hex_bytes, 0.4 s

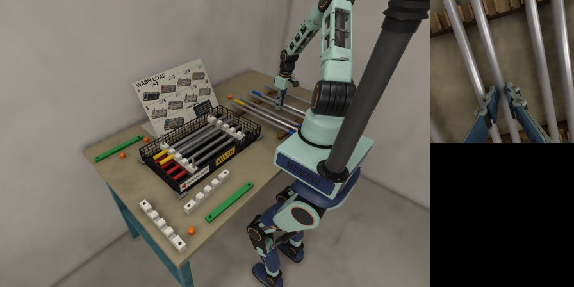R 357 710 1150, 0 100 0, -71 0 -71, 16. Base. Camera 752, -1 65 76, 100 1 0

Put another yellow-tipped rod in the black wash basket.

7FF80074F800800800FFF800800800
